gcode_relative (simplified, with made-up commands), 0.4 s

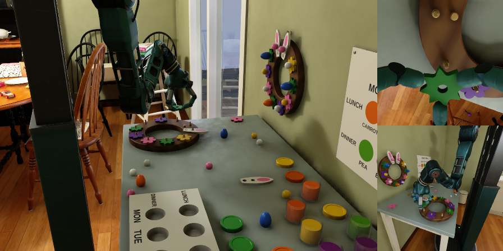R 325 252 73, 0 0 -100, -96 28 0, 41, tips 0 -29 136, 26 15 137, -24 14 136. Base. Camera -60 -1002 521, 30 88 -37, 94 -33 -2

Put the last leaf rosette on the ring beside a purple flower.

G91 G1 X-4.0 Y-7.4 Z-33.2 A-0.1 B-0.1 C0.6 S26.5
